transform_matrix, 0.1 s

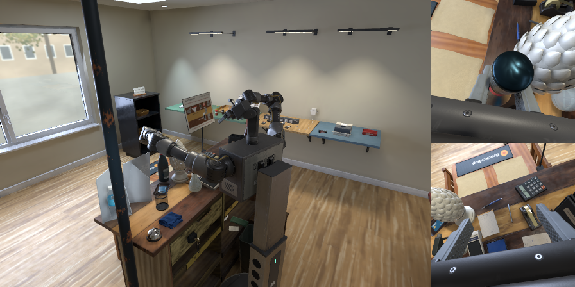R 526 -248 452, 71 11 -70, 15 -99 0, 96. L 754 164 252, 18 -67 -72, -96 -26 0, 32. Base. Camera -751 1010 1001, 68 -62 -38, -68 -74 0
right matrix: 0.688 0.150 0.710 0.526 0.104 -0.989 0.109 -0.248 0.719 -0.001 -0.696 0.452; gripper: 0.096
left matrix: 0.188 -0.965 0.185 0.754 -0.694 -0.263 -0.670 0.164 0.695 -0.002 -0.719 0.252; gripper: 0.032
base: 0.000 0.000 0.000

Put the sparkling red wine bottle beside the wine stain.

right matrix: 0.687 0.150 0.711 0.524 0.103 -0.989 0.109 -0.249 0.720 -0.001 -0.694 0.453
left matrix: 0.188 -0.965 0.182 0.748 -0.693 -0.262 -0.672 0.163 0.696 0.000 -0.718 0.250; gripper: 0.000
